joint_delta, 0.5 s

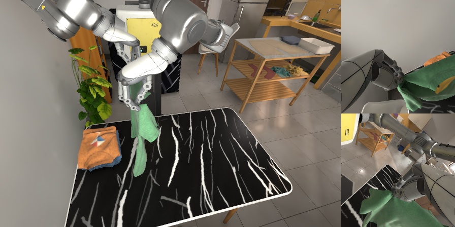R joints 130 71 -131 112 -10 46 98, 493 -112 1178, -1 9 -100, -10 99 9, 0, tips 18 47 134, 27 55 136, 6 47 132, -11 52 132. L joints 93 22 -50 62 99 -74 -24, 728 -112 1177, 2 -8 -100, -13 99 -8, 0, tips 19 -49 132, 26 -61 136, 8 -56 135, -11 -52 132. Torso joints 716. Base. Camera 1094 -113 1461, -71 20 -67, 23 97 4

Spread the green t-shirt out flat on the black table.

Rt506543474i490472485m499495496r500500500 Lt505465478i495527486m497512493r500500500 B500500500
